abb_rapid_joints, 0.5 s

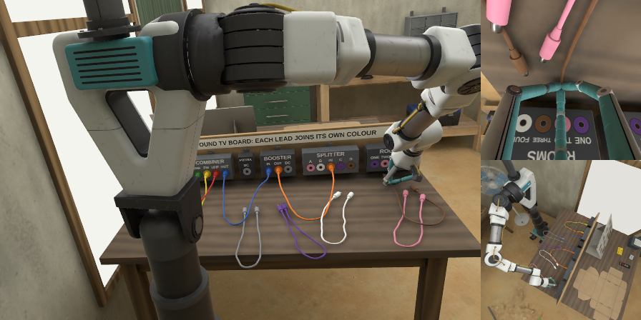R joints 75 63 -119 81 80 -12 -49, 659 -484 14, 55 17 -82, 13 95 29, 1, tips 0 -6 200, 5 5 201, -6 4 199. Torso joints 486. Base. Camera -497 -338 616, 87 29 -40, 27 -96 -11
MoveAbsJ [75.3,62.7,-118.9,81.0,79.9,-12.3,-48.9], vmax, fine, tool0;
g_MoveTo 0.8;
Set_thumb [0.0,-5.9,200.5];
Set_index [5.5,4.8,201.4];
Set_middle [-6.3,3.5,199.4];
Set_torso [485.9];
Set_base [0.0,0.0,0.0];

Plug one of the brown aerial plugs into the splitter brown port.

MoveAbsJ [72.5,67.4,-116.0,85.4,73.4,-12.8,-45.4], vmax, fine, tool0;
g_MoveTo 28.3;
Set_thumb [0.0,-25.0,198.5];
Set_index [20.9,10.7,198.2];
Set_middle [-19.1,10.4,199.5];
Set_base [0.0,-0.1,0.0];
